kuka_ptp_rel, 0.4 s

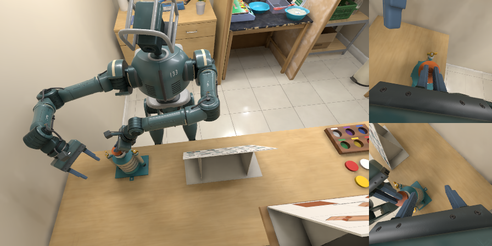R joints 101 71 -83 94 -68 83 -35, 488 -322 321, 24 44 -87, 88 -48 0, 70. L joints 99 -5 -95 85 -79 44 -2, 378 -252 253, -1 -66 -76, -100 1 1, 13. Torso joints 412. Base. Camera 783 64 983, -56 2 -83, 12 99 -6

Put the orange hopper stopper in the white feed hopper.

R: PTP_REL {A1 -0.03, A2 0.03, A3 0.00, A4 -0.05, A5 0.03, A6 -0.01, A7 -0.09}
L: PTP_REL {A1 -0.70, A2 -0.28, A3 -0.72, A4 -0.15, A5 -0.65, A6 -0.72, A7 0.07}
L: GRIP(0.1)
